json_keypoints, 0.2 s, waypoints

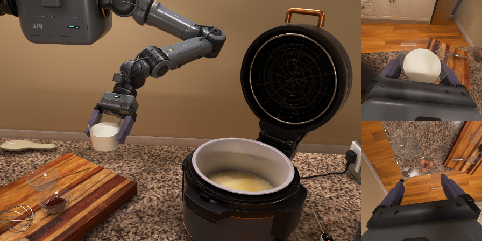R 540 -374 516, 0 0 -100, 0 100 0, 94. L 509 278 271, 79 -23 -57, -28 -96 0, 87. Camera 1234 510 669, -90 -4 -43, -5 100 3
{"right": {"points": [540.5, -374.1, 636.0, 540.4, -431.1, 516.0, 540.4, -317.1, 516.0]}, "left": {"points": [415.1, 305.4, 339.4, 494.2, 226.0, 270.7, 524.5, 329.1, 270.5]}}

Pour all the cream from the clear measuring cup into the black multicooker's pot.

{"right": {"points": [540.7, -374.1, 636.2, 540.7, -431.1, 516.2, 540.6, -317.1, 516.2]}, "left": {"points": [436.1, 315.0, 359.5, 528.2, 251.9, 291.7, 540.4, 353.8, 291.3]}}
